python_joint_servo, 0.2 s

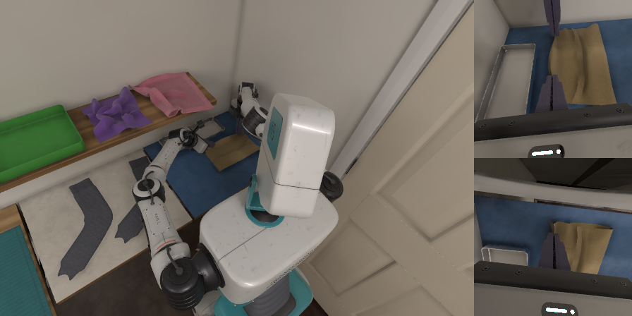R joints 100 -8 125 52 -119 -71 53, 601 -367 31, 0 1 -100, -100 -1 0, 2. L joints 77 -5 -89 43 -69 44 -46, 593 -198 37, 13 -71 -70, -98 -18 0, 2. Torso joints 293. Base. Camera -114 309 1020, 45 -44 -77, -58 -80 12
right.servo_j([1.742, -0.140, 2.180, 0.909, -2.080, -1.240, 0.933])
right.gripper.move(0.002)
left.servo_j([1.336, -0.085, -1.559, 0.755, -1.207, 0.775, -0.808])
left.gripper.move(0.002)
torso.move(0.293)
base.move(0.000, 0.000, 0.000)

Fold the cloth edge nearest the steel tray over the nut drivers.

right.servo_j([1.850, -0.240, 2.176, 1.191, -2.048, -1.210, 0.786])
right.gripper.move(0.000)
left.servo_j([1.394, 0.002, -1.604, 0.993, -1.246, 0.771, -0.668])
left.gripper.move(0.000)
